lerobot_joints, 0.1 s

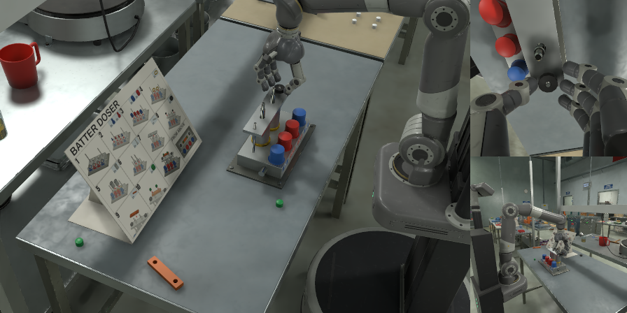R joints 12 0 -5 108 -24 83 -13, 477 -123 986, 3 -1 -100, 89 -46 3, 34, tips 0 -29 176, 30 29 178, 0 28 178, -30 29 178. Torso joints 574. Base. Camera 352 1274 2017, 13 -71 -69, -98 -20 3
{"j1.pos": 11.8, "j2.pos": 0.1, "j3.pos": -4.6, "j4.pos": 107.9, "j5.pos": -24.2, "j6.pos": 83.1, "j7.pos": -12.7, "grip.pos": 22, "thumb_x.pos": 0.0, "thumb_y.pos": -29.3, "thumb_z.pos": 175.5, "index_x.pos": 30.3, "index_y.pos": 29.1, "index_z.pos": 177.9, "middle_x.pos": 0.0, "middle_y.pos": 27.9, "middle_z.pos": 177.6, "ring_x.pos": -30.3, "ring_y.pos": 28.5, "ring_z.pos": 178.3, "t1.pos": 574.1, "forward.pos": 0.0, "left.pos": 0.0, "turn_left.pos": 0.0}

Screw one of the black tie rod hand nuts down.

{"j1.pos": 11.7, "j2.pos": 0.3, "j3.pos": -4.5, "j4.pos": 107.8, "j5.pos": -24.3, "j6.pos": 83.2, "j7.pos": -12.6, "grip.pos": 23, "thumb_x.pos": 0.0, "thumb_y.pos": -30.3, "thumb_z.pos": 175.5, "index_x.pos": 30.3, "index_y.pos": 28.7, "index_z.pos": 177.8, "middle_x.pos": 0.0, "middle_y.pos": 28.1, "middle_z.pos": 177.6, "ring_x.pos": -30.3, "ring_y.pos": 27.7, "ring_z.pos": 177.3, "t1.pos": 574.1, "forward.pos": 0.0, "left.pos": 0.0, "turn_left.pos": 0.0}
